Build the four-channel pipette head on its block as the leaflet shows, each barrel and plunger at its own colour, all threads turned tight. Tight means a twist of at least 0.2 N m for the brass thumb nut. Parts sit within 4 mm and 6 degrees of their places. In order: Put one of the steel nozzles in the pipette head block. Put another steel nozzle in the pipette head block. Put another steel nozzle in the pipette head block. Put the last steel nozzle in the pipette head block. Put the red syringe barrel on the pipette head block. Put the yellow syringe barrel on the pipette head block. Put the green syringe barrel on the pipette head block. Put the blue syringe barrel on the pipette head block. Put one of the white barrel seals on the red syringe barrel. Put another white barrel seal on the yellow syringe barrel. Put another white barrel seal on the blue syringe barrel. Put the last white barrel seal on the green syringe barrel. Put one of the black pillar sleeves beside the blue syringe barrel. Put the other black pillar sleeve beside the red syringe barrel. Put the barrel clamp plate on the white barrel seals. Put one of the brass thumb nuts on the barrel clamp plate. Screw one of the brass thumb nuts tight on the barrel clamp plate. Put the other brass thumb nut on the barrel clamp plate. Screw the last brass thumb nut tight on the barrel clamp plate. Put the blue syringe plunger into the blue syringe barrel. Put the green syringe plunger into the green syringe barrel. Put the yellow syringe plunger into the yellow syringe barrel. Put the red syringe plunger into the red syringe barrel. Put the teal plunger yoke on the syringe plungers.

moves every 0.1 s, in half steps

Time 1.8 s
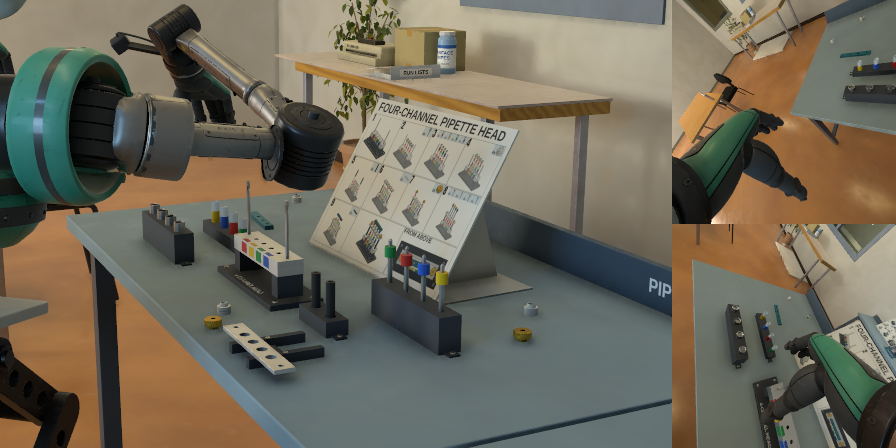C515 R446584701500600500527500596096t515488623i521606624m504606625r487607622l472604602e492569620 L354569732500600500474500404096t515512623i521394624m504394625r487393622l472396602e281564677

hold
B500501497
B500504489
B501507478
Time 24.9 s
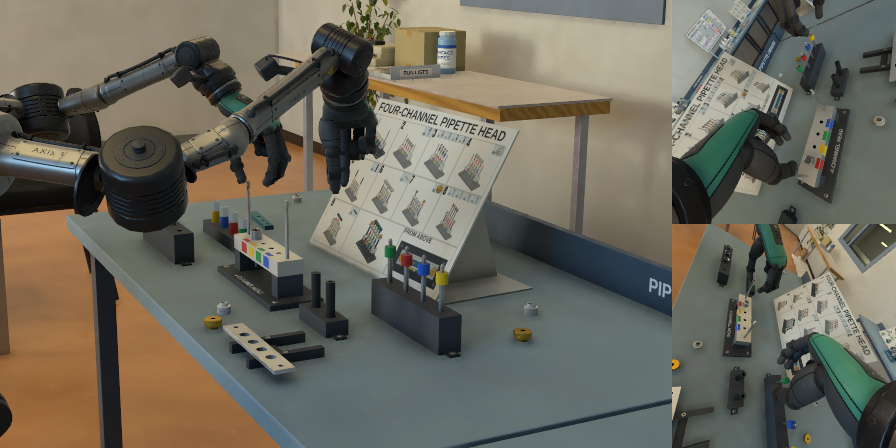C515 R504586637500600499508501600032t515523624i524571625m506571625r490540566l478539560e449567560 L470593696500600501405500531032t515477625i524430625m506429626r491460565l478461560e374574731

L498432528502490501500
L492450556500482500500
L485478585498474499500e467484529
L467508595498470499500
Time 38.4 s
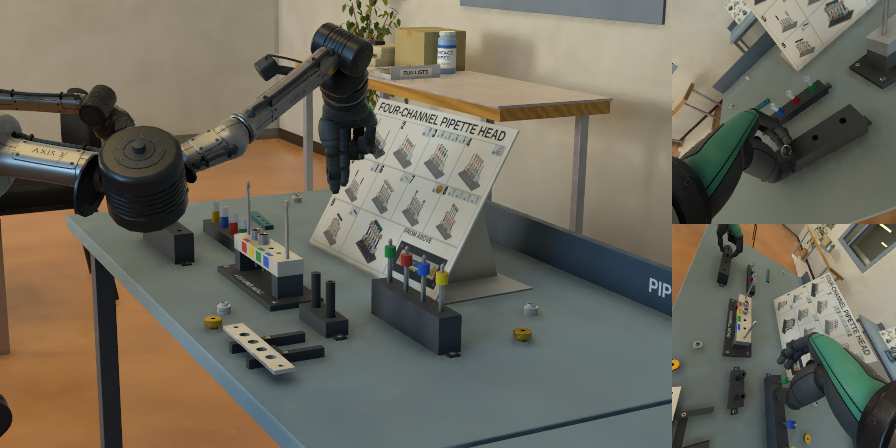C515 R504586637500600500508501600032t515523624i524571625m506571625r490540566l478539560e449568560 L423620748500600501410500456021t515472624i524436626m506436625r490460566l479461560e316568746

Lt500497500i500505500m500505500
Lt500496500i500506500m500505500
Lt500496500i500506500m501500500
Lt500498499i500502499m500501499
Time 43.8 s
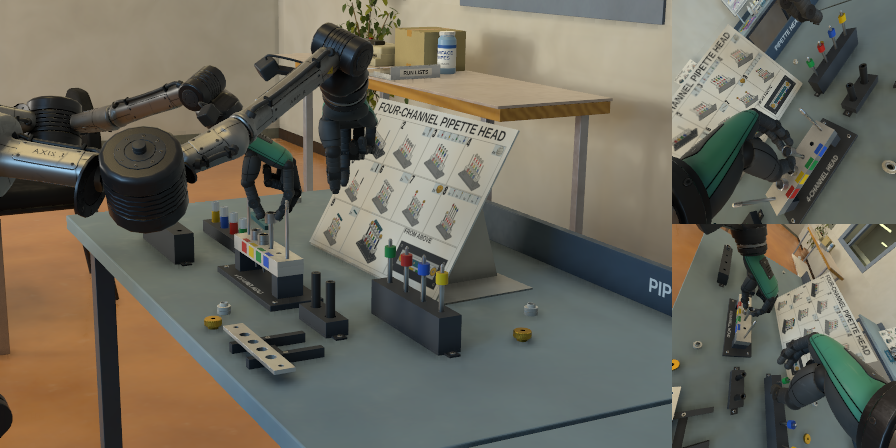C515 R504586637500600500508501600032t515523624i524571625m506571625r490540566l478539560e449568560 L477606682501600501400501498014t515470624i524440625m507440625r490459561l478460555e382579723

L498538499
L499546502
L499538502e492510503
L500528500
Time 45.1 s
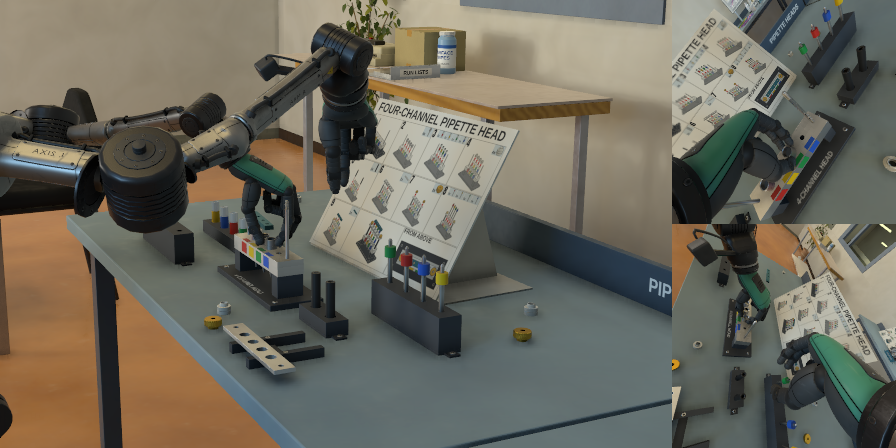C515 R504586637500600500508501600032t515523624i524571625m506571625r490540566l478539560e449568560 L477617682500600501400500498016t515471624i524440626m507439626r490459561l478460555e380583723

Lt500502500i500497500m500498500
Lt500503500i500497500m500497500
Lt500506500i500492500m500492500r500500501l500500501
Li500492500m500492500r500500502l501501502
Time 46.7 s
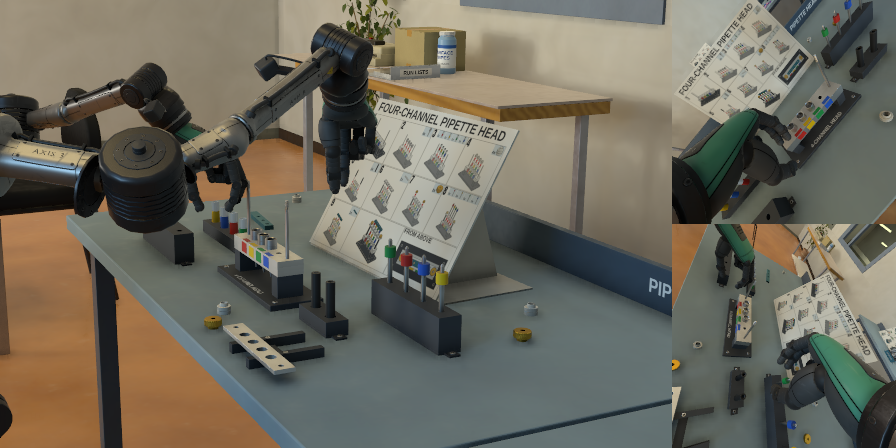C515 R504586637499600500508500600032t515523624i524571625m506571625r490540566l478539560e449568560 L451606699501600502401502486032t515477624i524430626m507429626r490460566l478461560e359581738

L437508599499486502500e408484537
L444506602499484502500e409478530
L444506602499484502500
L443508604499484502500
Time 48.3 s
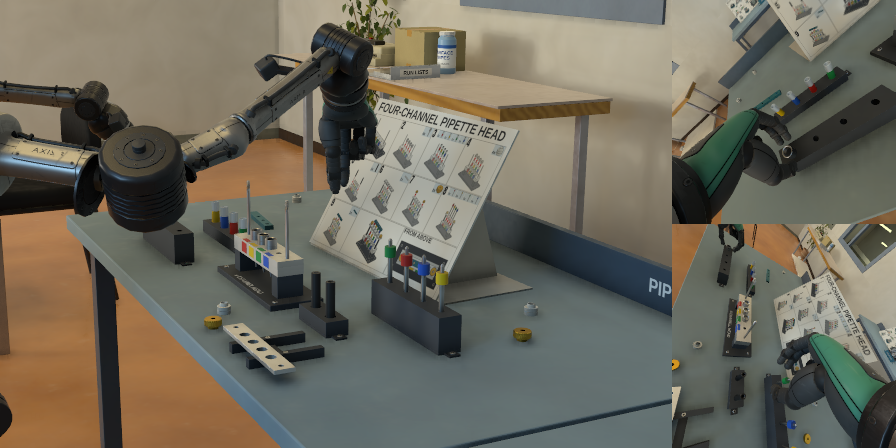C515 R504586637500600499508501600032t515523624i524571625m506571625r490540566l478539560e449567560 L417620759500600501410500456032t515477624i524430626m507429626r490460566l478461560e311563745

hold
hold
Lt500498500i500504500m500503500
Lt500496500i500506500m500506500
Lt500496500i500506500
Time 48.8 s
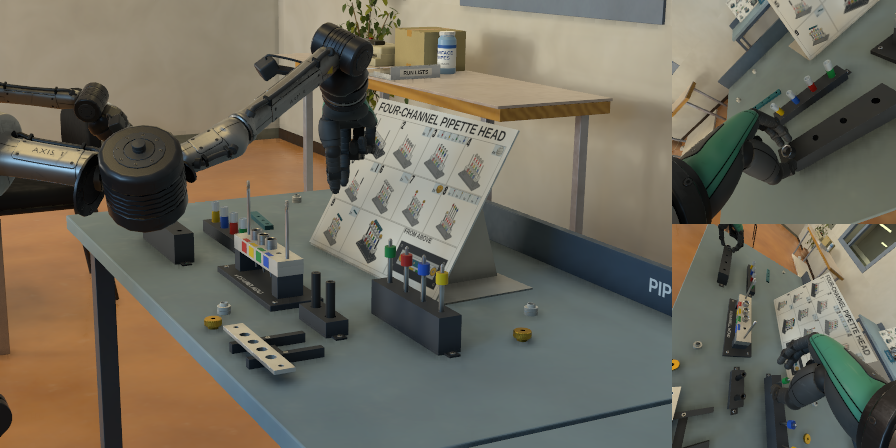C515 R504586637500600500508501600032t515523624i524571625m506571625r490540566l478539560e449567560 L417621759500600501410500456025t515474624i524434626m507434626r490460566l478461560e311563745

Lt500496501i500506500m500506500
Lt500497501i500506500m500506500
Lt500496500i500506500m500506500
Lt500494500i499506500m500506500
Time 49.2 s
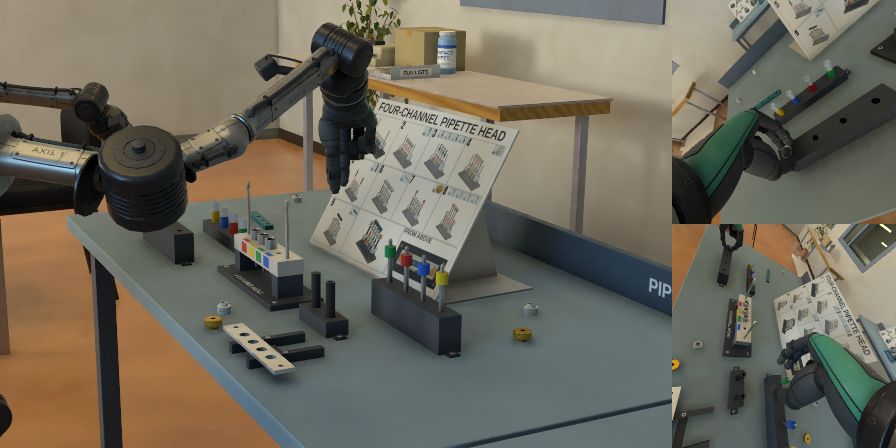C515 R504586637500600500508501600032t515523624i524571625m506571625r490540566l478539560e449567560 L417621759500600501410500456015t515471625i524441626m507440626r490460566l478461560e311563745

Lt500498499i499506499m500504499
Lt500495499i499503499r500500499
Lt500494498r500500497l501500498
Lt500493498
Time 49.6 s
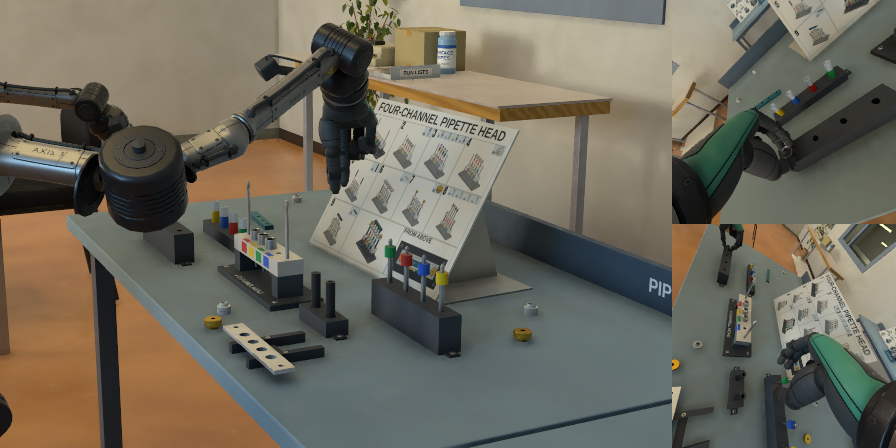C515 R504586637500600499508501600032t515523624i524571625m506571625r490540566l478539560e449567560 L417621759500600501410500456014t515470625i524442626m507441626r490460564l479461558e311563745

Lr500500497l501500497
Lr500499498
hold
Lt500495499r500499498l500499499
L500496500
L498478499
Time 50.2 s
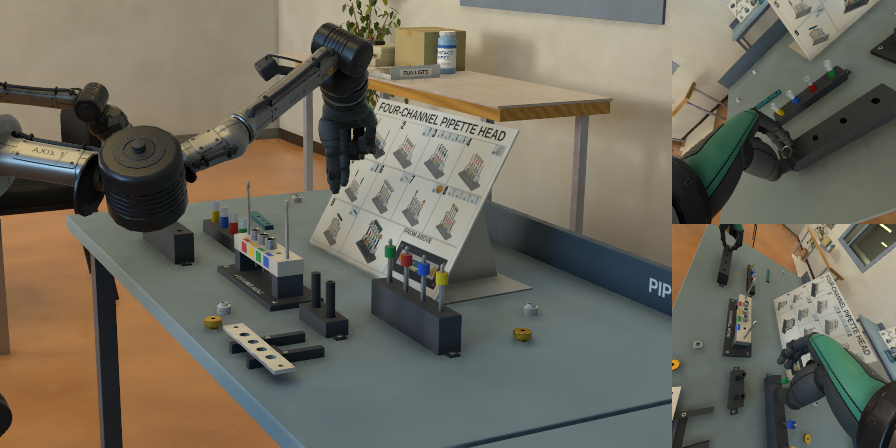C515 R504586637500600499508501600032t515523624i524571625m506571625r490540566l478539560e449567560 L417620759500600501410500456014t515470625i524441626m507441626r490459561l479460555e311563745

L498456499
L500438500
L501430498
L503428493
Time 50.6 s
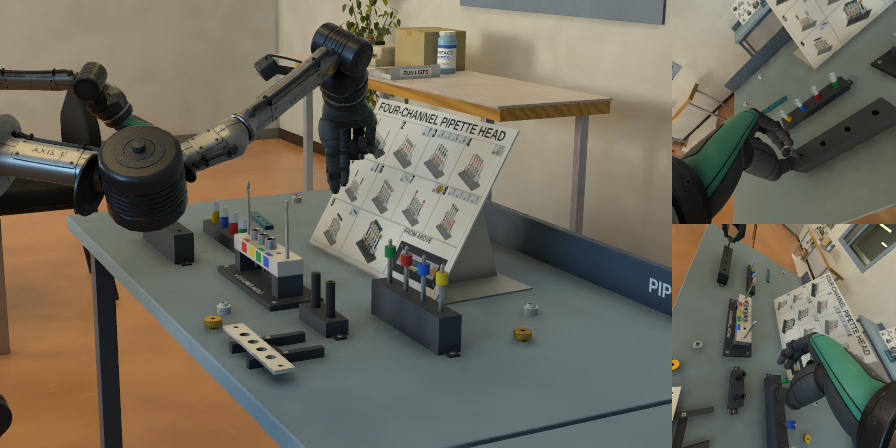C515 R504586637500600499508501600032t515523624i524571625m506571625r490540566l478539560e449567560 L417609759500600501410501456014t515470625i524442626m507441626r490459561l479460555e310561745

L509428486
L524434467500502500500
L540446446500504500500e550518510
L554464426500504500500e573530509
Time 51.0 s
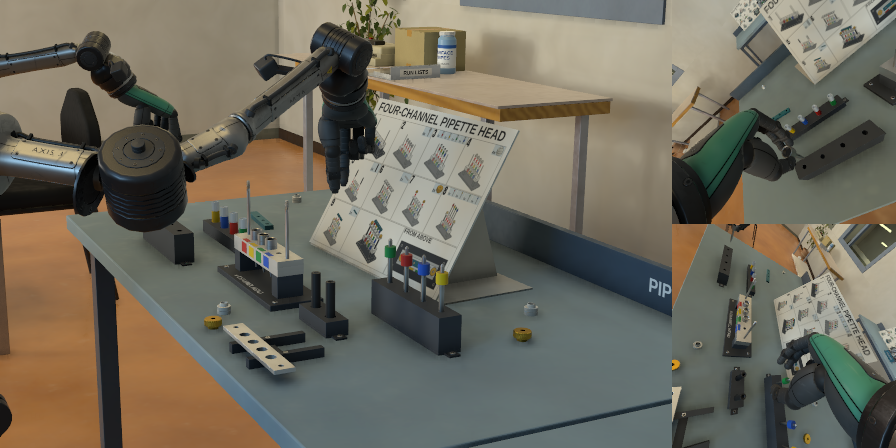C515 R504586637500600499508501600032t515523624i524571625m506571625r490540566l478539560e449568560 L422596753500600501410501457014t515470625i524442626m507441626r490459561l479460555e316563747

L564480415500504500500e585536506
L566492409500506500500
L566494409502506501500
L566494409500506500500
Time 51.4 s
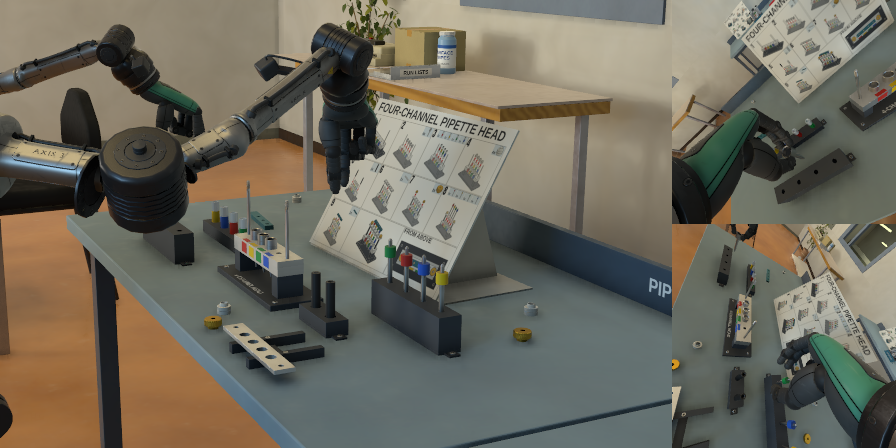C515 R504586637500600499508501600032t515523624i524571625m506571625r490540566l478539560e449568560 L436593735500600501408500461014t515470625i524442626m507441626r490459561l479460555e335570747

L567492408500506500500
L567492408500506500500
L565494407500506500500
L566494409501504498500e590500462
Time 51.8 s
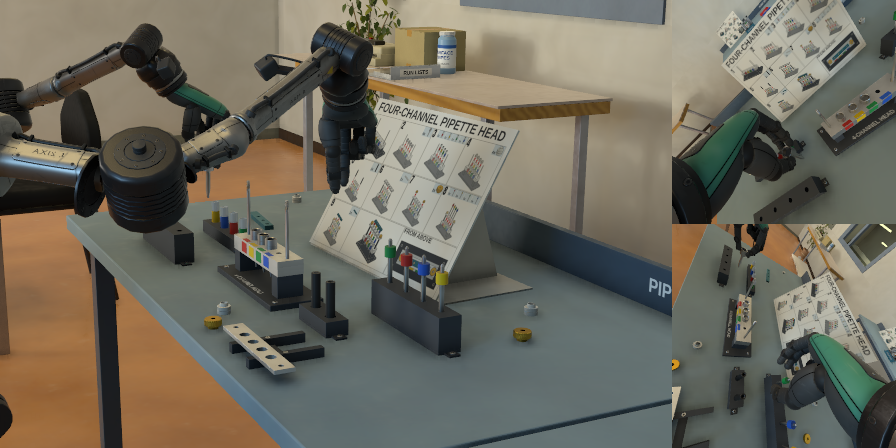C515 R504586637500600499508501600032t515523624i524571625m506571625r490540566l478539560e449568560 L448592718500600501407500464014t515470625i524442626m507441626r490459561l479460555e356574742

L566492409501504498500
L564492409500506500500
L564494409500506500500
L566494409501506498500
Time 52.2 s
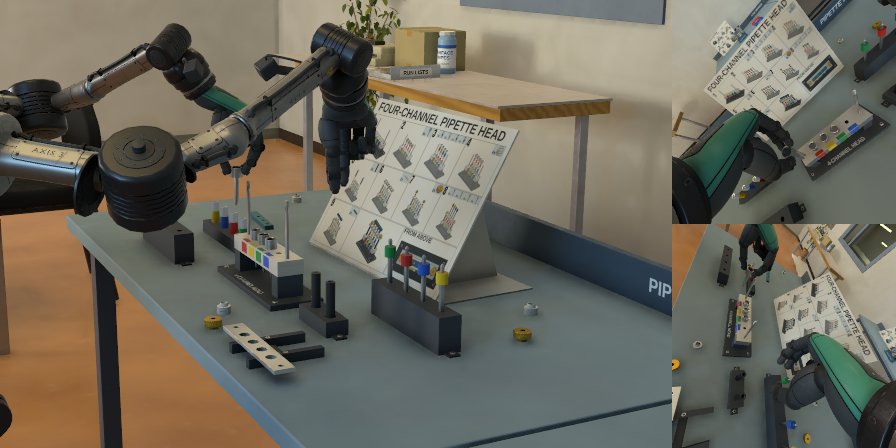C515 R504586637500600499508501600032t515523624i524571625m506571625r490540566l478539560e449568560 L464591697499600501405499468014t515470625i524442626m507441626r490459561l479460555e375573731

L566494409499506497500
L562506414e562486438
L554518426501504498500
L537540449
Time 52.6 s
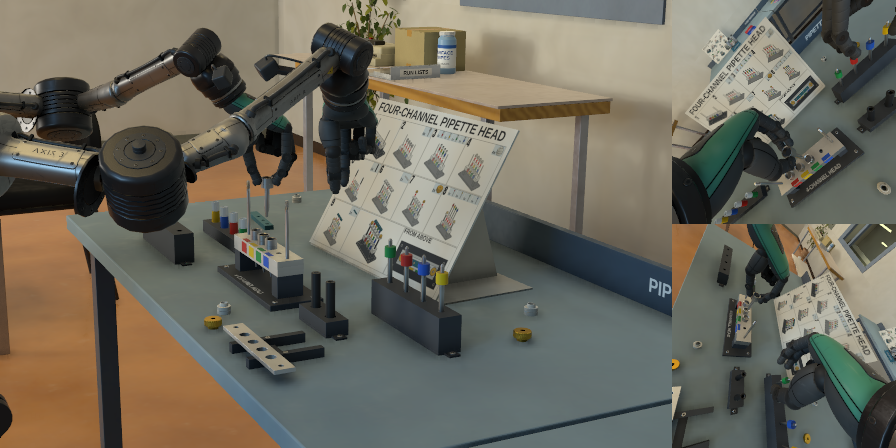C515 R504586637500600499508501600032t515523624i524571625m506571625r490540566l478539560e449568560 L478592679499600501404500471014t515470625i524442626m507441626r490459561l479460555e388571718

L521552470
L510550489498502499500
L503536499
L499518502
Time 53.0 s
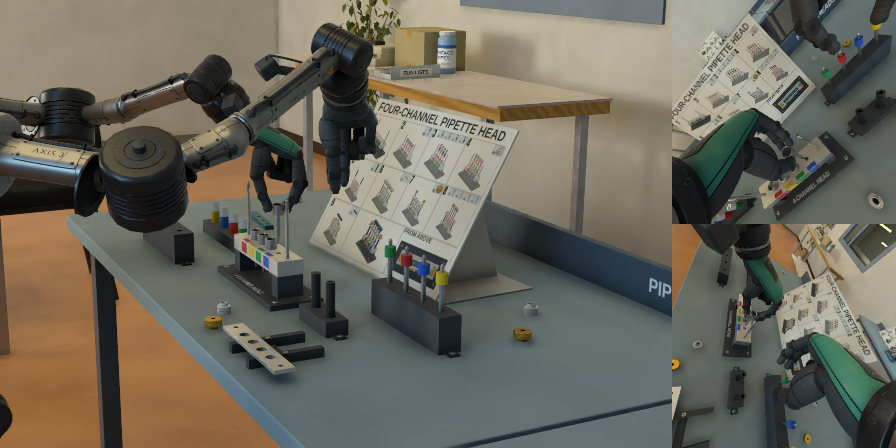C515 R504586637500600499508501600032t515523624i524571625m506571625r490540566l478539560e449568560 L481601675500600501404500473014t515470625i524442626m507441626r490459561l479460555e389575715

hold
L498500499
hold
hold
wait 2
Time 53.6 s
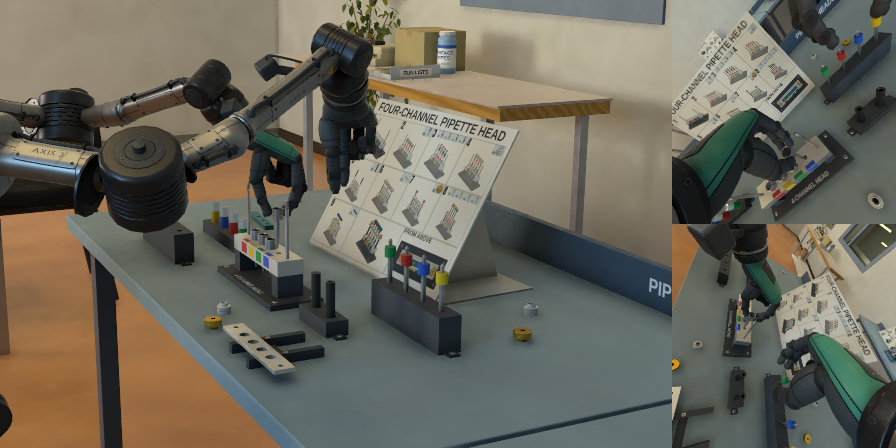C515 R504586637500600500508501600032t515523624i524571625m506571625r490540566l478539560e449568560 L481603675500600501404500473014t515470625i524442626m507441626r490459561l479460555e389576715

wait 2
L500506500
L502512501499500497500
L502516501
L500512500
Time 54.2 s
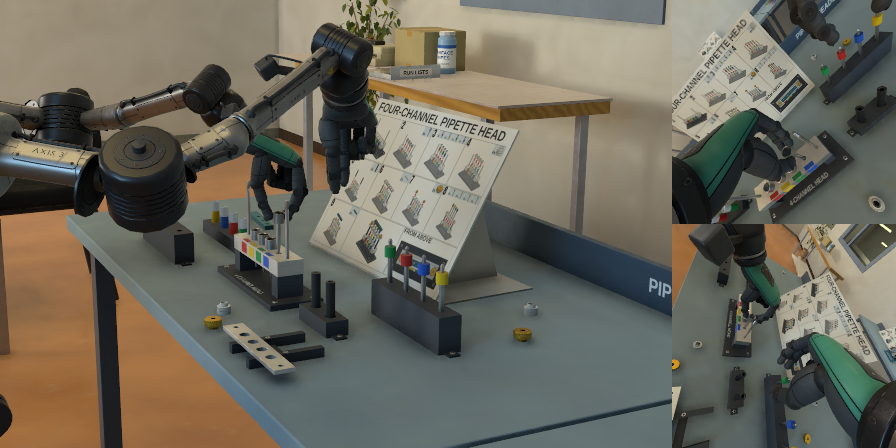C515 R504586637500600500508501600032t515523624i524571625m506571625r490540566l478539560e449568560 L481605675501600501404501473014t515470625i524442626m507441626r490459561l479460555e388577715

L498508499
hold
hold
hold
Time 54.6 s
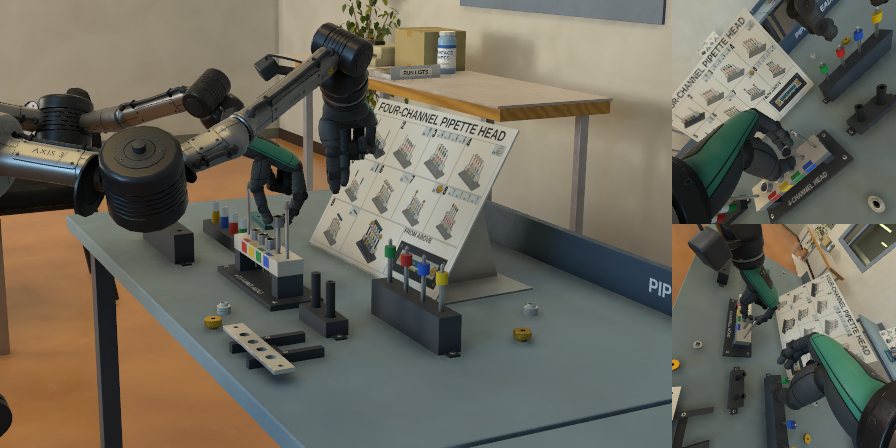C515 R504586637500600500508501600032t515523624i524571625m506571625r490540566l478539560e449568560 L481606675501600501404501473014t515470625i524442626m507441626r490459561l479460555e388577715

L500518500
L500538500
L500546500
L500538500
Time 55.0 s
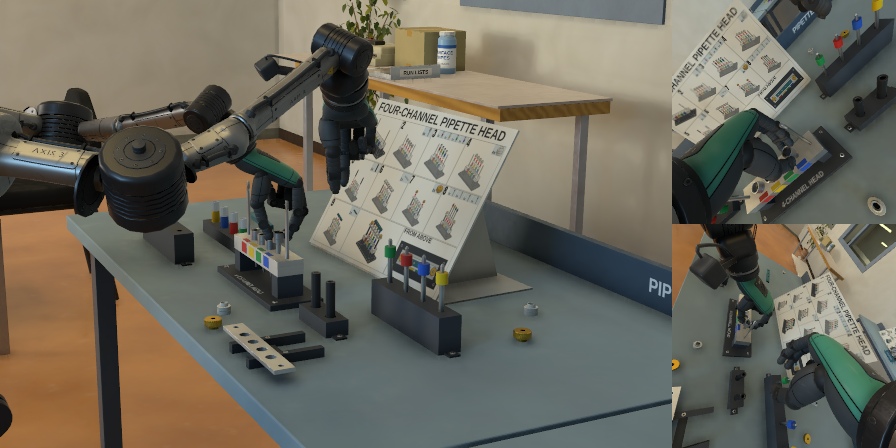C515 R504586637500600499508501600032t515523624i524571625m506571625r490540566l478539560e449568560 L481613675501600500404501473014t515470625i524442626m507441626r490459561l479460555e387580715

L500528500
L497520501
hold
hold
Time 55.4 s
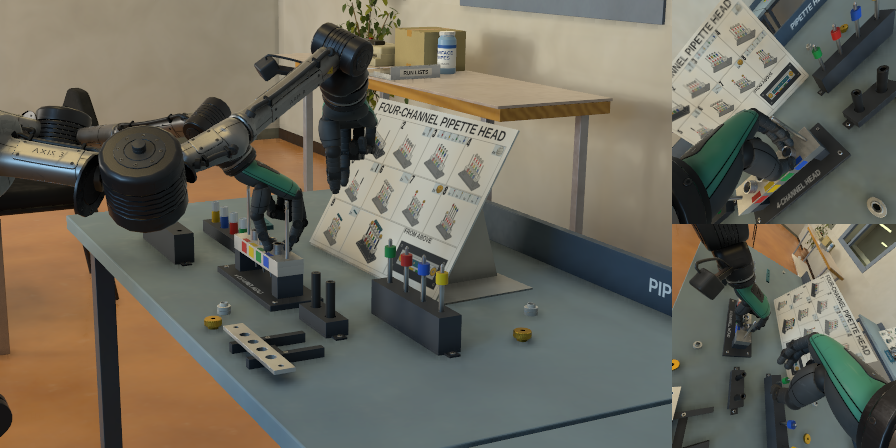C515 R504586637500600500508501600032t515523624i524571625m506571625r490540566l478539560e449568560 L481617675501600501404501473014t515470625i524442626m507441626r490459561l479460555e386583715

L500498500
hold
Lt501496499i500502499
Lt500499500i500501500m500501500
Lt500501500i500499500m500499500
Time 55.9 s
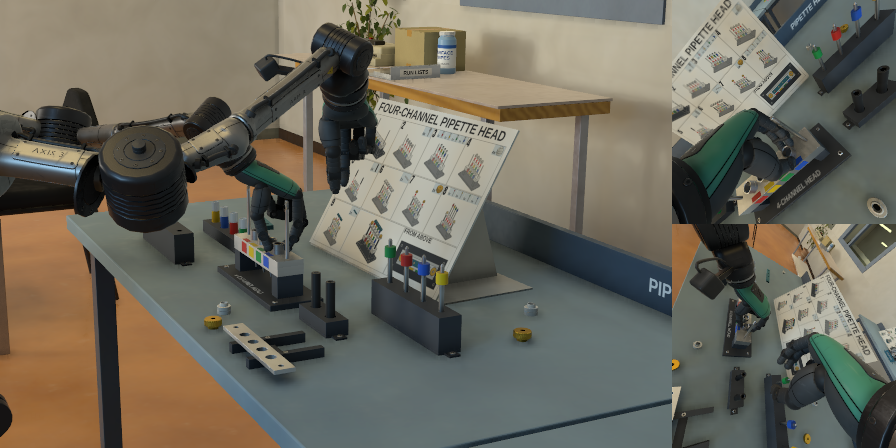C515 R504586637500600500508501600032t515523624i524571625m506571625r490540566l478539560e449568560 L481617675501600501404501473014t515470625i524441626m507441626r490459561l479460555e386582715

Lt500501500i500498500m500498500
Lt500502500i500498500m500498500
Lt500502500i500497500m500497500
Lt500505500i500493500m500493500r500500501l500500501
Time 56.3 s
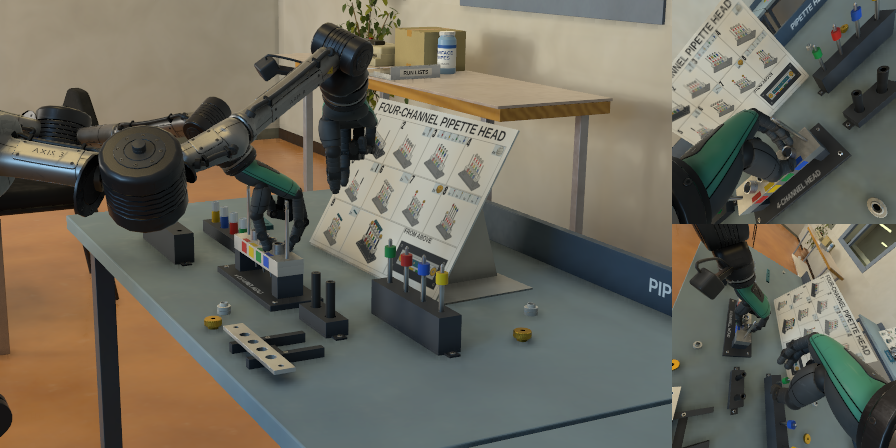C515 R504586637500600500508501600032t515523624i524571625m506571625r490540566l478539560e449568560 L481617675501600501404501473019t515473625i524439626m507438626r490459561l479460555e386582715

L500500500t500507500i500490500m500491500r500500502l500500502
Lt500504499m500493499r500501503
Lt500501499r500501503l500500502
Lt500499500r500500502
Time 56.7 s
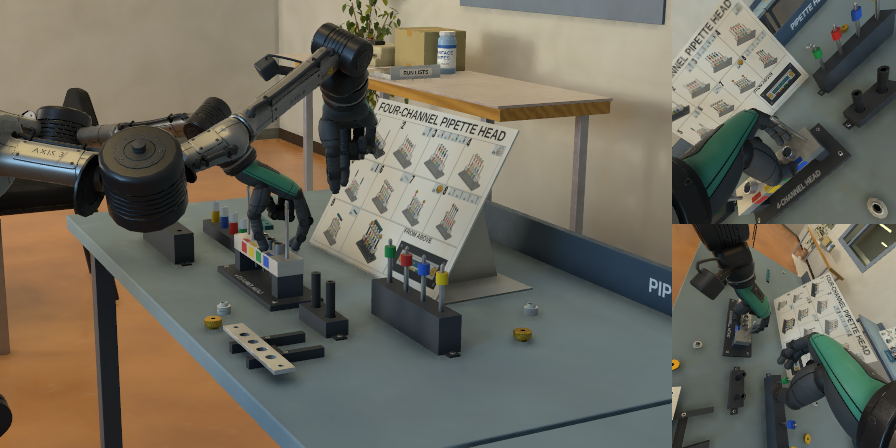C515 R504586637500600500508501600032t515523624i524571625m506571625r490540566l478539560e449568560 L481617675501600501404501473033t515478624i524429626m507429625r490460564l478460558e386582715

Li500500499r500500502
L500496500l500501501
L498478499e505484504
L498456499
L500440500l501500501
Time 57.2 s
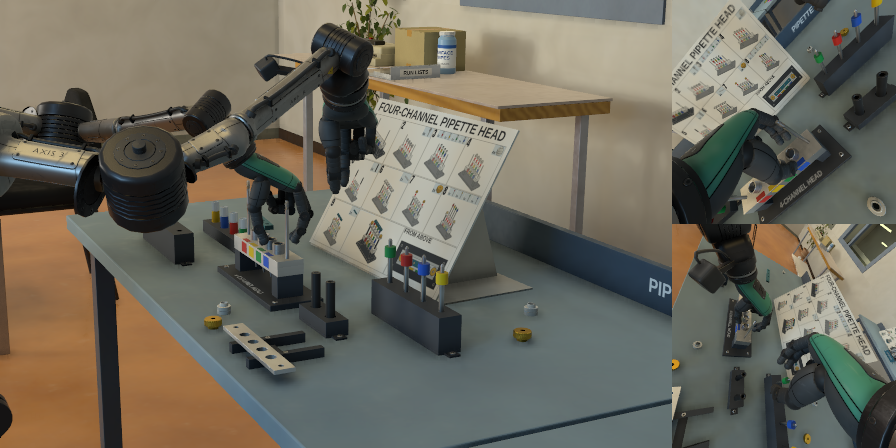C515 R504586637500600499508501600032t515523624i524571625m506571625r490540566l478539560e449568560 L481613675501600501404501473033t515477625i524429625m507429625r490460566l478461559e387580716

L500434500
L500430504
L502430514
L510438540
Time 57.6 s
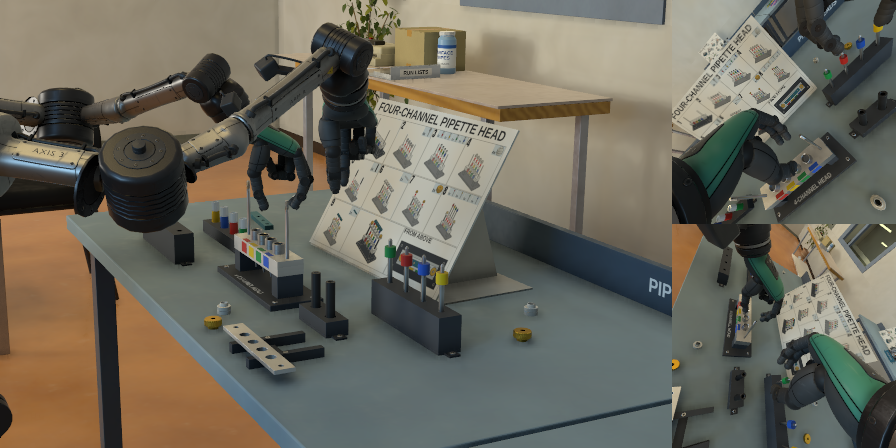C515 R504586637500600500508501600032t515523624i524571625m506571625r490540566l478539560e449568560 L481599676501600500404501473033t515477625i524429625m507429625r490460566l479461560e389574716

L515454567
L517476592
L511496604e475492535
L492512607e461502546
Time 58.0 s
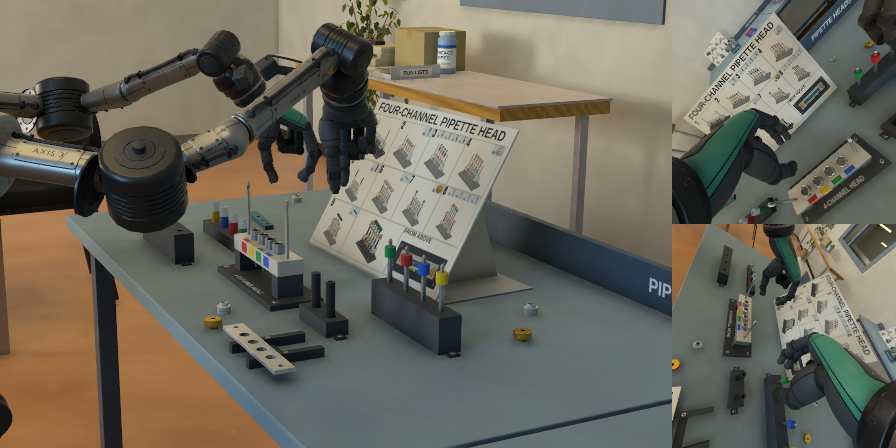C515 R504586637500600500508500600032t515523624i524571625m506571625r490540566l478539560e449568560 L484593694501600500404501473033t515477625i524429625m507429625r490460566l479461560e386571721

L473522602e450512552
L455530596e440520554
L448532593e434520551
L446534592e432518548
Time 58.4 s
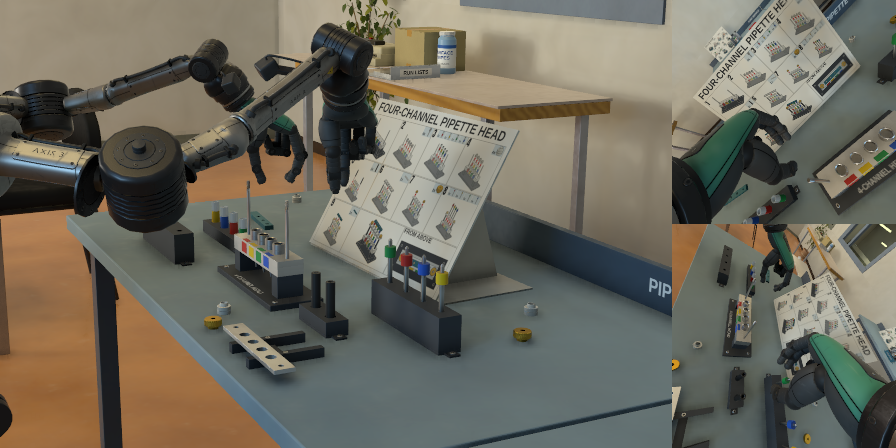C515 R504586637500600500508500600032t515523624i524571625m506571625r490540566l478539560e449568560 L476598714501600501404501473033t515477625i524429625m507429625r490460566l479461560e374574732

L446534592e432514543
L447534590e432510537
L447532590
L447532590
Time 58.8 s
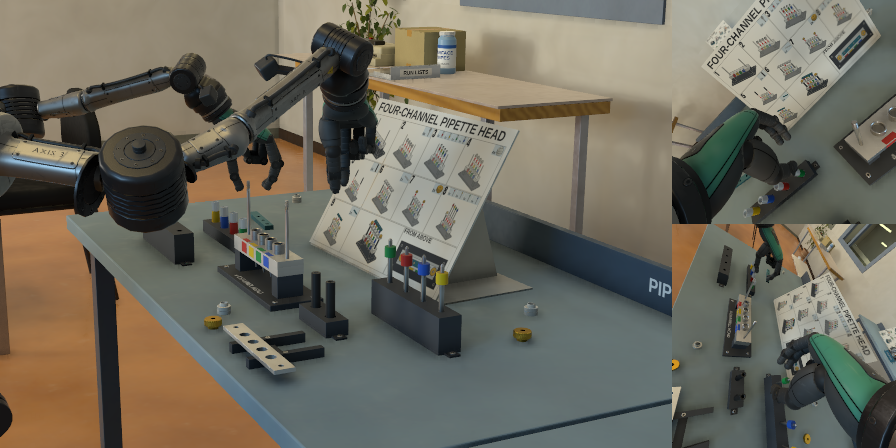C515 R504586637500600500508500600032t515523624i524571625m506571625r490540566l478539560e449567560 L465605733501600501404501473033t515477625i524429625m507429625r490460566l479461560e359577740

L450534585499498502500
L458536571
L469540552
L483548527
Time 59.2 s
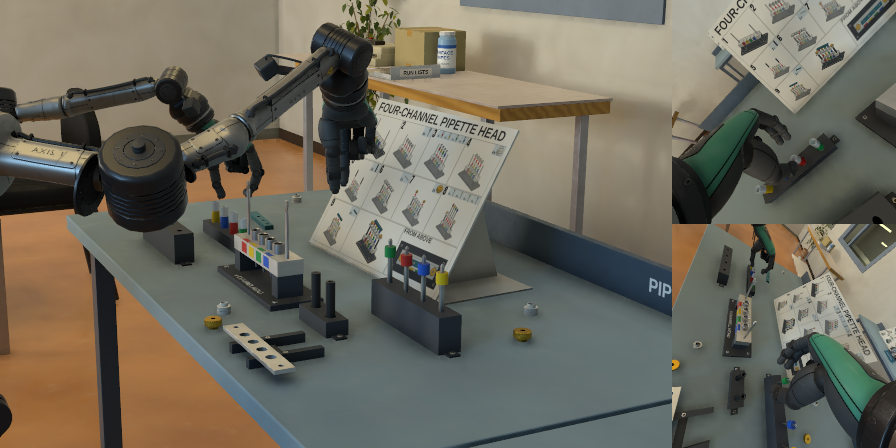C515 R504586637500600500508501600032t515523624i524571625m506571625r490540566l478539560e449568560 L455613748501600500404501472033t515477625i524429625m507429625r490460566l479461560e348578743

L493550510
L500544500
L501532498
L501518498
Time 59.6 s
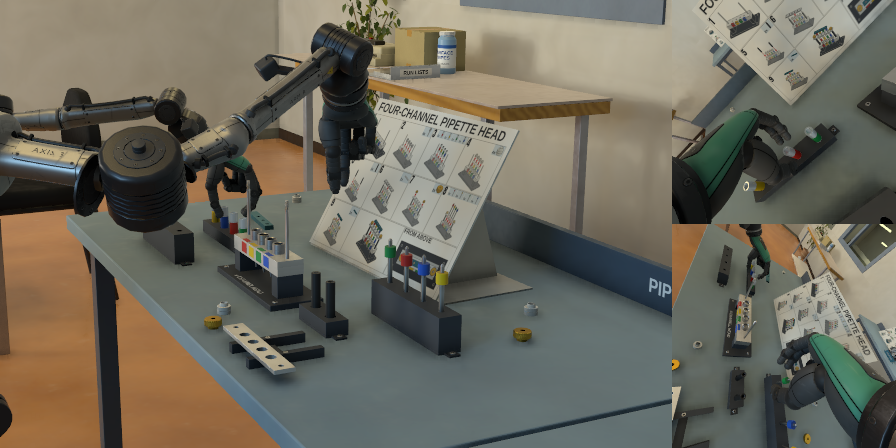C515 R504586637500600500508501600032t515523624i524571625m506571625r490540566l478539560e449567560 L455622749500600500404500472033t515477625i524429625m507429625r490460566l479461560e347581742

L500504500
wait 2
Lt500494500i500504500m500505500
hold
Lt500494500m500505500
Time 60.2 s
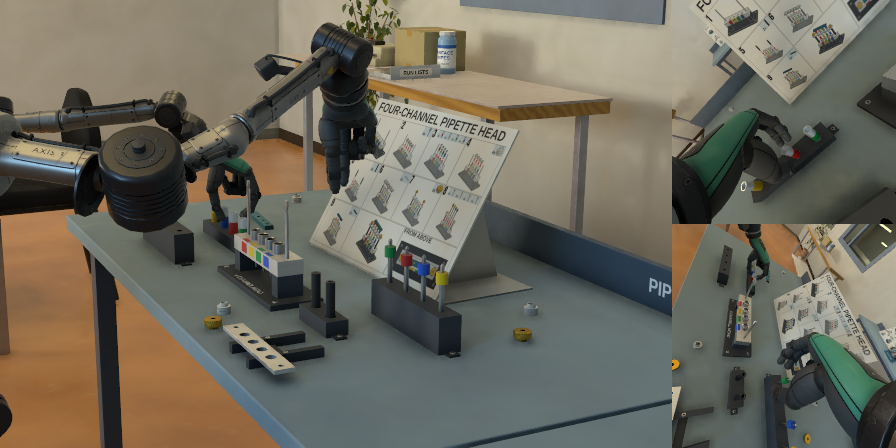C515 R504586637500600500508501600032t515523624i524571625m506571625r490540566l478539560e449567560 L455623749500600501404500472025t515473625i524432625m507433625r490460566l479461560e347581742

Lt500495500i500504500m500505500
Lt500495500m500505500
Lt500495500i500504500m500505500
Lt500495500i500504500m500505500
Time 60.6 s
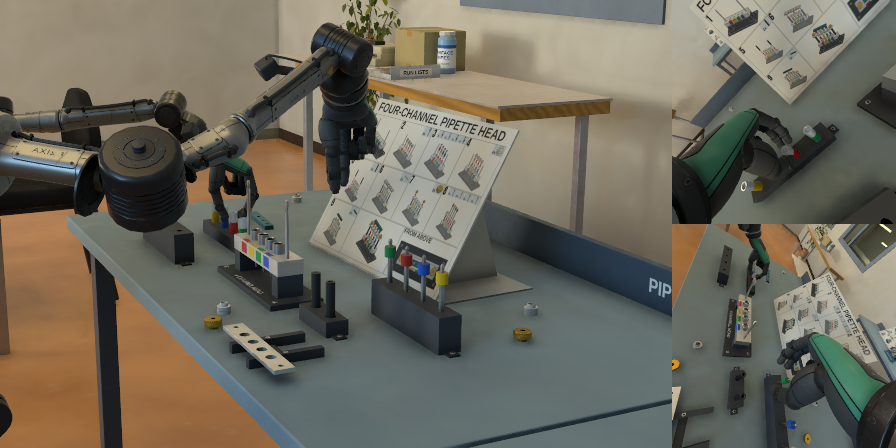C515 R504586637500600500508501600032t515523624i524571625m506571625r490540566l478539560e449567560 L455623749500600501404500472014t515467625i524436625m507439625r490460566l479461560e347581742

Lt500495500i500504500m500505500
Lt500500499i500504501m499500500
Lt500500499i500504500
Li500505500
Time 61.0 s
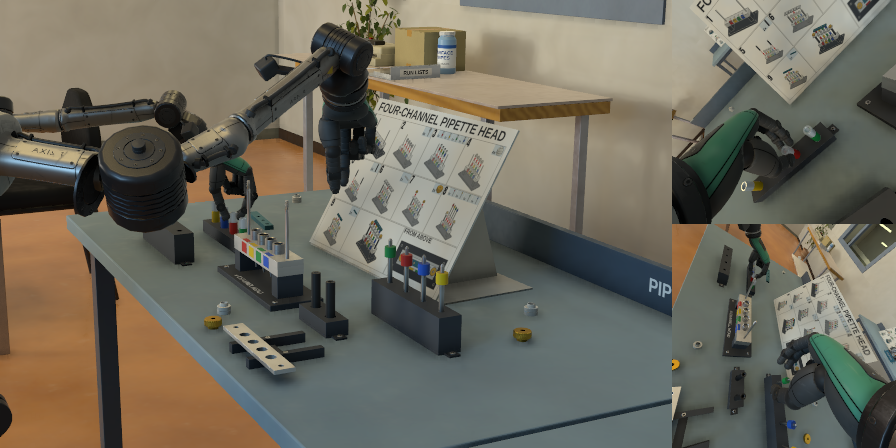C515 R504586637500600500508501600032t515523624i524571625m506571625r490540566l478539560e449567560 L455623749500600501404500472010t515466624i524441626m506440626r490460566l479461560e347581742

Li500506500
Li499506500
Lt500498499i499501499m500501499
Lt500496499i499500499m500502499r500500499l500500498
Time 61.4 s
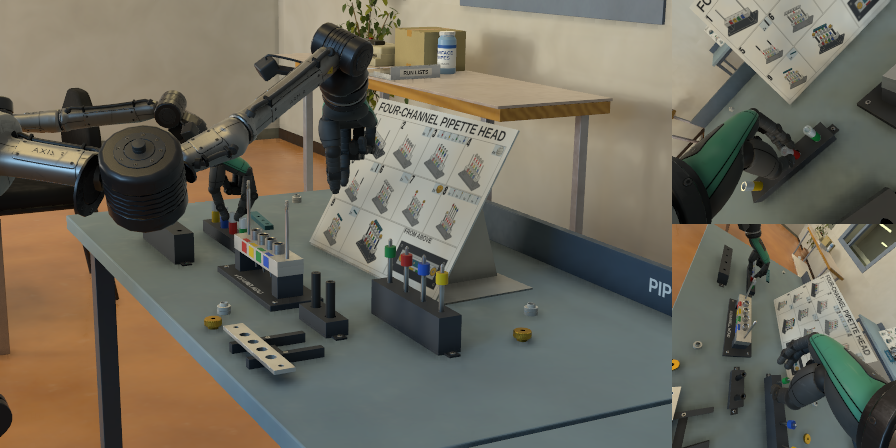C515 R504586637500600500508501600032t515523624i524571625m506571625r490540566l478539560e449567560 L455623749500600501404500472008t515466624i524446626m506440625r490460566l479461560e347581742

Li500500499r500500498
Lr500500497l500500498
hold
Lr500499499l500500499
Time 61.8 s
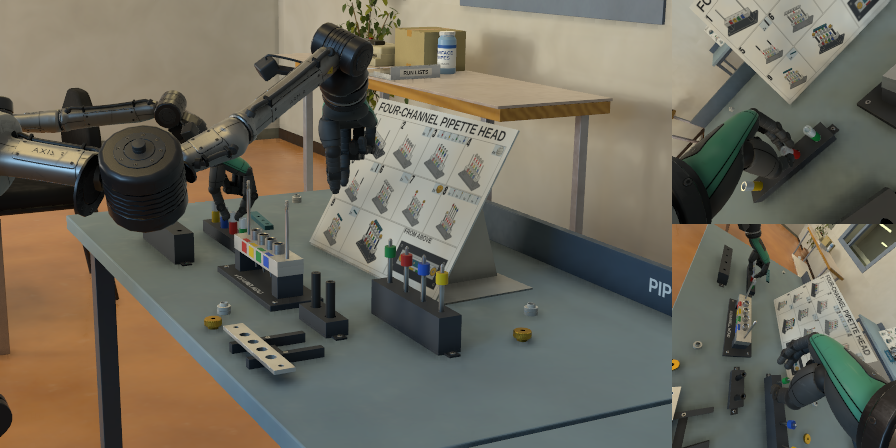C515 R504586637500600500508501600032t515523624i524571625m506571625r490540566l478539560e449567560 L455623749500600501404500472008t515465624i524445625m506440625r490459563l479461557e347581742

hold
hold
L500476500
L501452498
L503432493502504501500e508474506
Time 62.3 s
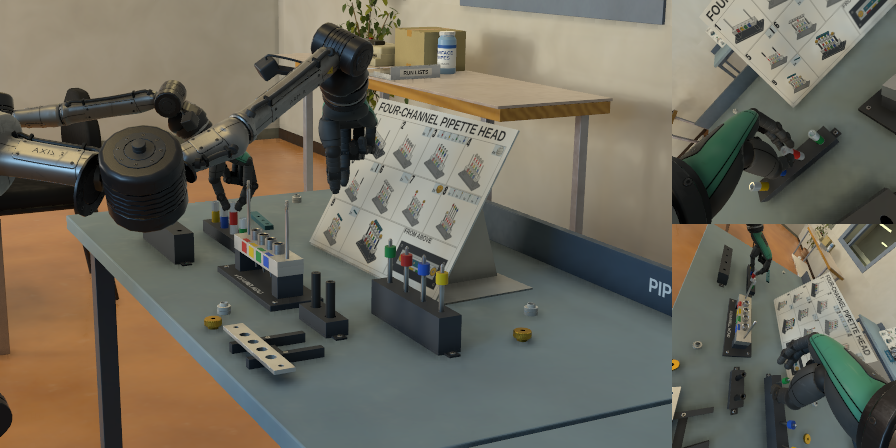C515 R504586637500600499508501600032t515523624i524571625m506571625r490540566l478539560e449567560 L455617749500600501404501472008t515465624i524445625m506440625r490459563l479461557e347580743

L510426483502508501500
L527426460500516500500
L544432434500524500500
L552438421500528500500
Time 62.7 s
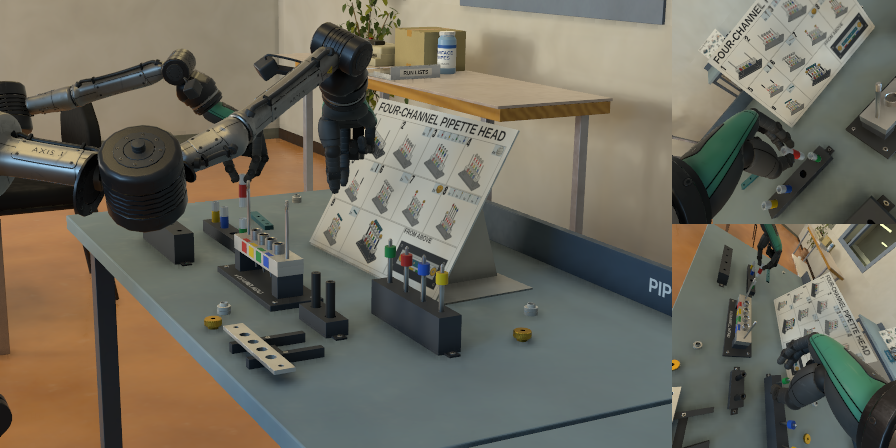C515 R504586637500600499508501600032t515523624i524571625m506571625r490540566l478539560e449567560 L462602739500600501401501485008t515465624i524445625m506440625r490459563l479461557e354575742

L555438415500530500500
L553440414500532500500
L546442409500532500500
L528454401500532500500e549478474
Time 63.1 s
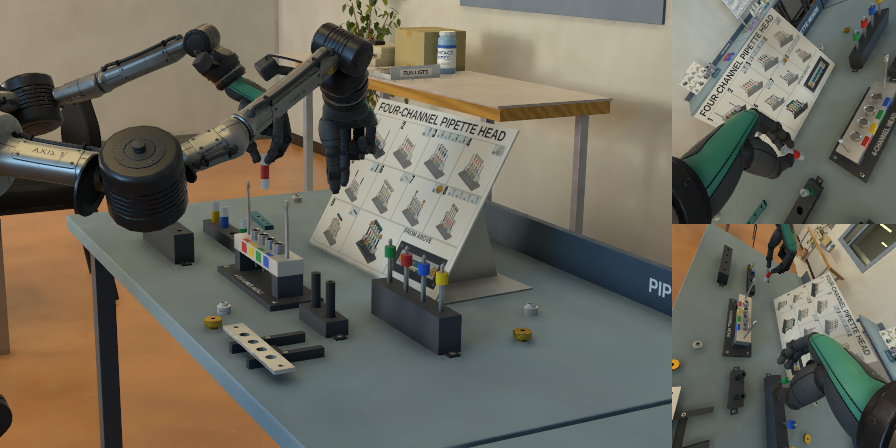C515 R504586637500600499508501600032t515523624i524571625m506571625r490540566l478539560e449567560 L472591724500600501400500505008t515465624i524445625m506440625r490459563l479461557e369571736

L510470392500532500500
L490494394500530500500
L477516403498526499500
L476542432498516499500
